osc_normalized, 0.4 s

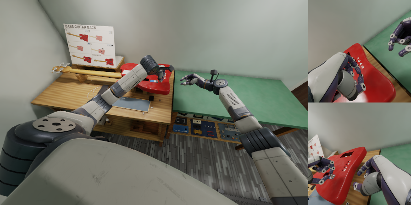R 680 93 968, -34 85 -41, 93 37 0, 10, tips 15 29 125, 16 65 125, 6 44 74, -10 40 66, -21 39 59. L 635 222 976, 14 -13 -98, -98 -15 -12, 1, tips 18 -34 107, 19 -56 109, 6 -45 67, -10 -42 59, -22 -41 54. Base. Head 26 53. Camera 117 32 1441, 54 26 -80, 44 -90 0

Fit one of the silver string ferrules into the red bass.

[0.000, 0.000, 0.000, 0.000, 0.000, 0.000, 0.79, 0.000, 0.000, 0.000, 0.000, 0.000, 0.000, 0.000, 0.000, 0.000, 0.000, 0.000, 0.000, 0.000, 0.000, 0.000, 0.245, 0.111, -0.106, 0.030, 0.162, -0.261, 1.00, 0.000, 0.000, 0.000, 0.000, 0.000, 0.000, 0.000, 0.000, 0.000, 0.000, 0.000, 0.000, 0.000, 0.000, 0.000, 0.000, 0.000, 0.000, 0.000, 0.000]
